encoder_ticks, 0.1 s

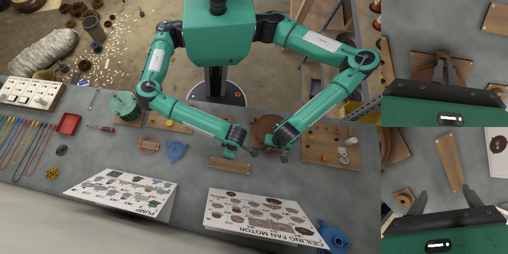R joints 101 8 -103 76 -77 81 -2, 632 46 934, 0 0 -100, 93 -36 0, 80. L joints 101 46 -111 100 -85 75 41, 599 255 866, 0 0 -100, -20 -98 0, 8. Torso joints 562. Base. Camera 864 -38 1810, -38 -11 -92, -2 99 -12
3198,2135,876,2917,1175,2973,2021,80,3193,2569,782,3185,1080,2906,2512,8,562,0,0,2048

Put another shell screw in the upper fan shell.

3198,2135,876,2917,1175,2973,2021,80,3188,2569,780,3185,1075,2901,2513,0,562,0,0,2048
